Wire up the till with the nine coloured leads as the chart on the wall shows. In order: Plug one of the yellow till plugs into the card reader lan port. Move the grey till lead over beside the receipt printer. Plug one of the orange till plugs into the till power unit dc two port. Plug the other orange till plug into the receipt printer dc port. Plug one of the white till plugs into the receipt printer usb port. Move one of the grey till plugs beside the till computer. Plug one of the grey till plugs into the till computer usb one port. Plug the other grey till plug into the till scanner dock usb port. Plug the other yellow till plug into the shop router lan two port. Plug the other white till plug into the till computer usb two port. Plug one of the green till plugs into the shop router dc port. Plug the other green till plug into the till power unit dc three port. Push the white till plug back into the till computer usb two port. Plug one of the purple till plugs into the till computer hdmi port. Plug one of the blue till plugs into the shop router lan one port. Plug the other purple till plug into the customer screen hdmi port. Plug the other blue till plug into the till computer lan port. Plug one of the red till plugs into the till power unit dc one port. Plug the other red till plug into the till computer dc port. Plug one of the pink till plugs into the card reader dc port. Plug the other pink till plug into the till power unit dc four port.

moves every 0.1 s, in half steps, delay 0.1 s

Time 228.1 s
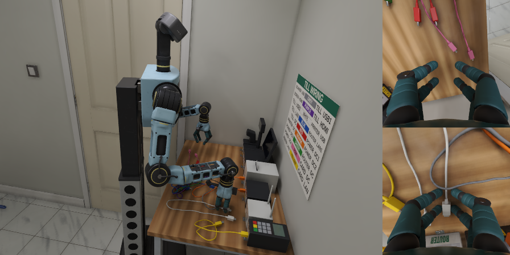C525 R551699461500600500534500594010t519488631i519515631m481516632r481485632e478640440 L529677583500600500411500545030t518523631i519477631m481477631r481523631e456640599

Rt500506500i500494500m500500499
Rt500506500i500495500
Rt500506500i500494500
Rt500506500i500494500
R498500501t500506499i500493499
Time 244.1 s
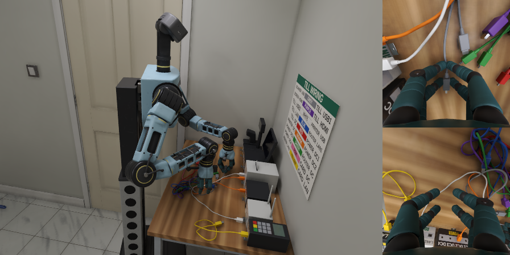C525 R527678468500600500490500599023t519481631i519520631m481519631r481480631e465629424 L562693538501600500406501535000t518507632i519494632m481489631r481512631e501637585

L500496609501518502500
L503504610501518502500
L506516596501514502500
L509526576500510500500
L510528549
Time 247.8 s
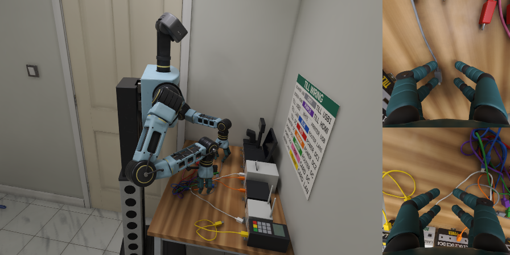C525 R527678468500600500490500599023t519481631i519520631m481519631r481480631e465629424 L558694564500600500412500548031t518523631i519476631m481477631r481523631e493636604

L525512483500482500500
L523520484500486500500
L519516489
L514510493
L513498494
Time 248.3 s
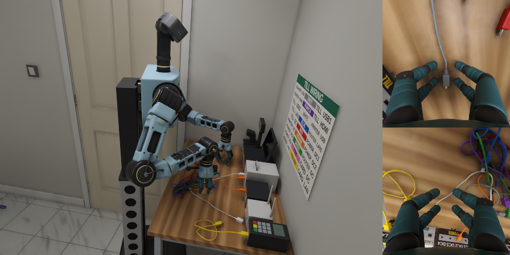C525 R527678468500600500490500599023t519481631i519520631m481519631r481480631e465629424 L563697561499600500408500540031t518523631i519476631m481477631r481523631e497637599

L513492494
L515488494
L515486494
L515486494
L514488493
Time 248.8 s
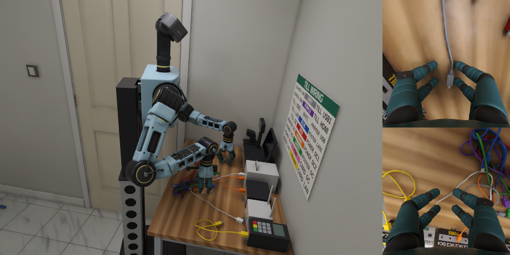C525 R527678468500600500490500599023t519481631i519520631m481519631r481480631e465629424 L566696560500600500408500540031t518523631i519476631m481477631r481523631e500636597

L511492495
hold
hold
hold
hold
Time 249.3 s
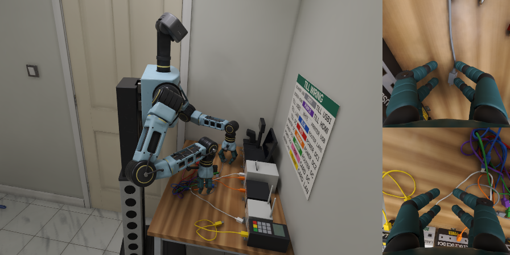C525 R527678468500600500490500599023t519481631i519520631m481519631r481480631e465629424 L568695559500600500408500540031t518523631i519476631m481477631r481523631e501635596

L503498498
L509500496
L513500494
L513502494
L509500496
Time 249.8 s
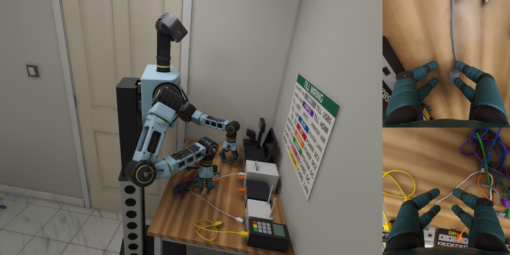C525 R527678468500600500490500599023t519481631i519520631m481519631r481480631e465629424 L570695558500600500408500540031t518523631i519476631m481477631r481523631e503635595

hold
hold
hold
L500500500
L503502498
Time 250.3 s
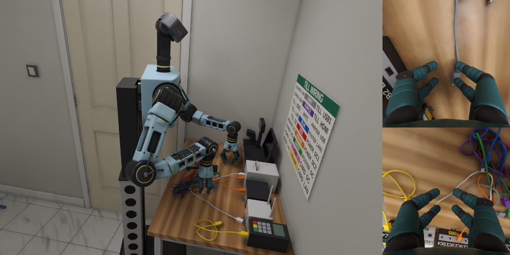C525 R527678468500600500490500599023t519481631i519520631m481519631r481480631e465629424 L571695558500600500408500540031t518523631i519476631m481477631r481523631e504635595

hold
hold
L498496501
L496492501
L486492505500504500500
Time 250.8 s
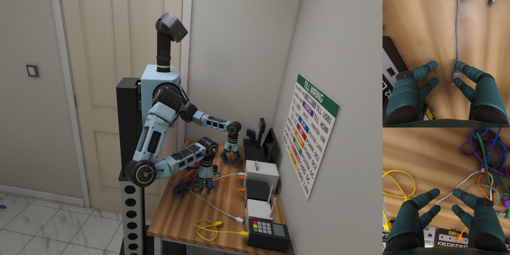C525 R527678468500600500490500599023t519481631i519520631m481519631r481480631e465629424 L572695558500600500408500540031t518523631i519476631m481477631r481523631e504634594

L475494505500510500500
L469498507500516500500
L466498507500516500500
L475500505500512500500
hold
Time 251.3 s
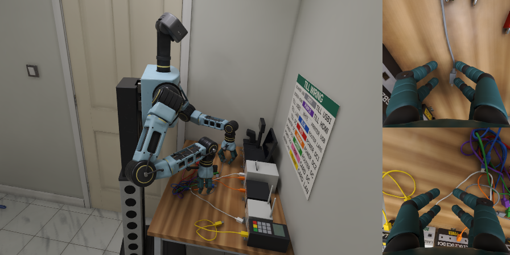C525 R527678468500600500490500599023t519481631i519520631m481519631r481480631e465629424 L566694559500600500412500547031t518523631i519476631m481477631r481523631e500636598

L494500502
hold
hold
L496472501
L493448497500494500500
L476434483500468500500
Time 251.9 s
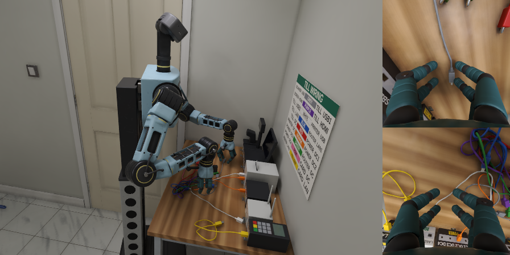C525 R527678468500600500490500599023t519481631i519520631m481519631r481480631e465629424 L565689559500600500412500547031t518523631i519476631m481477631r481523631e500635599

L458442464500440500500
L441462451500420500500
L437480444500412500500
L441494451500420500500
L454498461500436500500
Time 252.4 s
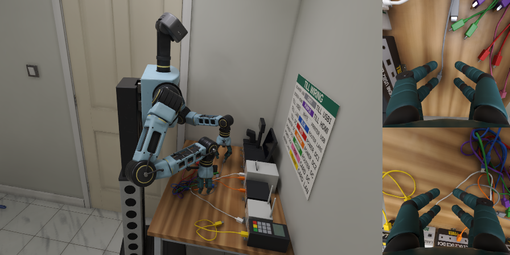C525 R527678468500600500490500599023t519481631i519520631m481519631r481480631e465629424 L554683549501600500400501495031t518523631i519476631m481477631r481523631e492640592

L472500478500460500500
L486500490
L493500497
hold
hold
